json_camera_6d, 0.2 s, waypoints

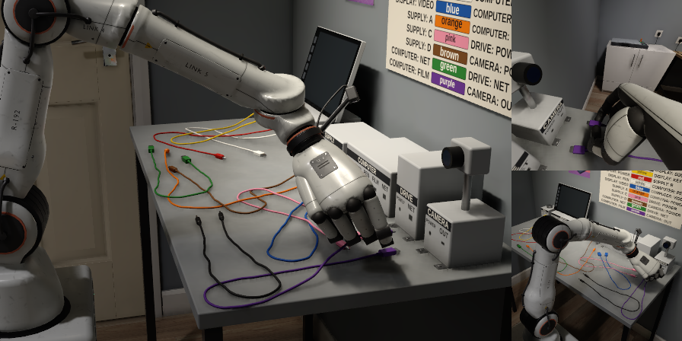R 209 116 1192, 51 79 36, 16 32 -93, 0, tips 25 53 153, 26 80 156, 9 64 89, -14 61 80, -31 59 72. Base. Camera 1327, -1 -95 -31
{"arm": {"position": [0.209, 0.116, 1.192], "rotation": [0.848, -0.530, -0.034, 0.162, 0.319, -0.934], "gripper": 0.000, "thumb": [0.025, 0.053, 0.153], "index": [0.026, 0.080, 0.156], "middle": [0.009, 0.064, 0.089], "ring": [-0.014, 0.061, 0.080], "little": [-0.031, 0.059, 0.072]}, "base": [0.000, 0.000, 0.000]}

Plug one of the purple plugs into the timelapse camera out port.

{"arm": {"position": [0.213, 0.127, 1.180], "rotation": [0.855, -0.515, -0.064, 0.119, 0.314, -0.942], "gripper": 0.000, "thumb": [0.028, 0.071, 0.144], "index": [0.030, 0.062, 0.145], "middle": [0.009, 0.064, 0.089], "ring": [-0.014, 0.061, 0.079], "little": [-0.031, 0.059, 0.072]}, "base": [0.000, 0.000, 0.000]}
